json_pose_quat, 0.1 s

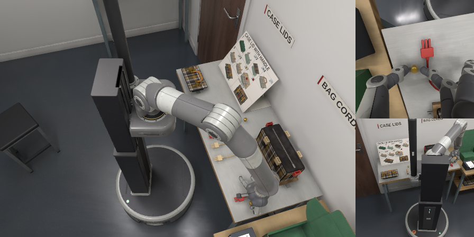R 541 -326 851, 0 0 -100, -8 100 0, 28, tips 0 -27 176, 30 121 161, 0 24 178, -30 119 162. Base. Camera 189 -691 2164, -1 54 -84, 100 1 -1
{"arm": {"position": [0.541, -0.326, 0.851], "rotation": [0.000, 0.042, -0.999, 0.000], "gripper": 0.028, "thumb": [0.000, -0.027, 0.176], "index": [0.030, 0.121, 0.161], "middle": [0.000, 0.024, 0.178], "ring": [-0.030, 0.119, 0.162]}, "base": [0.000, 0.000, 0.000]}

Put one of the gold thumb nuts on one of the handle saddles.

{"arm": {"position": [0.541, -0.326, 0.852], "gripper": 0.019, "thumb": [0.000, -0.022, 0.176], "index": [0.030, 0.124, 0.158], "middle": [0.000, 0.019, 0.178], "ring": [-0.030, 0.124, 0.157]}}
